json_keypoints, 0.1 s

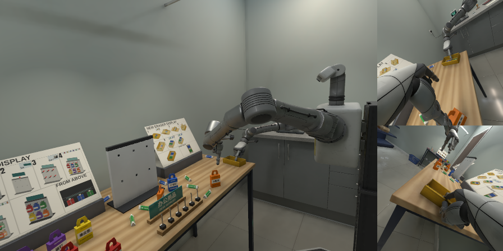R 643 -130 -3, 4 20 -98, 18 96 21, 0, tips 27 85 102, 31 118 132, 5 43 70, -10 41 64. L 565 297 165, 6 -9 -99, -48 87 -11, 68, tips 9 6 134, 16 -109 135, 7 -47 80, -11 -43 71. Base. Camera 5 1235 553, 62 -76 -17, -78 -62 -7
{"right": {"points": [638.2, -154.5, 114.2, 641.1, -139.8, -5.3, 644.8, -120.6, -1.2], "thumb": [27.1, 85.1, 102.3], "index": [30.8, 118.2, 131.6], "middle": [5.3, 43.4, 70.2], "ring": [-10.5, 40.7, 63.5]}, "left": {"points": [558.2, 307.5, 284.7, 543.9, 334.8, 160.6, 586.6, 258.4, 170.1], "thumb": [9.3, 6.3, 133.7], "index": [16.4, -108.6, 135.2], "middle": [6.5, -47.2, 80.3], "ring": [-10.8, -43.5, 71.2]}, "base": [0.0, 0.0, 0.000]}

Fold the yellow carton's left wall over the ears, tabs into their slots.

{"right": {"points": [638.5, -153.1, 110.8, 641.1, -140.2, -8.9, 644.8, -120.9, -5.0], "thumb": [27.5, 84.9, 102.5], "index": [31.1, 115.3, 132.4], "middle": [5.7, 43.2, 70.3], "ring": [-10.5, 40.7, 63.4]}, "left": {"points": [545.6, 369.6, 273.6, 543.6, 407.6, 151.5, 573.2, 324.9, 157.1], "thumb": [9.9, 6.3, 133.8], "index": [16.4, -108.5, 135.0], "middle": [6.4, -47.0, 80.6], "ring": [-10.8, -43.7, 71.3]}}
